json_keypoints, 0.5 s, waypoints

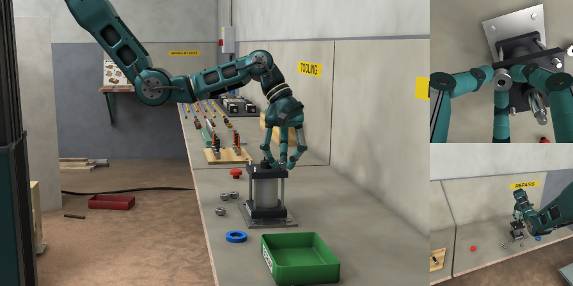R 573 -160 147, 0 0 -100, -64 77 0, 21, tips 0 -19 153, 16 9 152, -16 9 152. Base. Camera 192 -1298 433, 18 96 -20, 98 -18 -1
{"arm": {"points": [573.1, -159.7, 267.1, 586.0, -175.3, 147.1, 559.8, -144.0, 147.1], "thumb": [0.0, -18.6, 152.7], "index": [16.4, 9.5, 152.2], "middle": [-16.0, 9.3, 152.0]}, "base": [0.0, 0.0, 0.000]}

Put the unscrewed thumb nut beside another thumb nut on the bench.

{"arm": {"points": [570.1, -159.2, 296.6, 578.0, -169.1, 176.6, 561.6, -149.2, 176.6], "thumb": [0.0, -11.3, 149.7], "index": [6.5, 3.1, 147.6], "middle": [-7.5, 4.5, 148.2]}, "base": [0.1, 0.0, 0.000]}
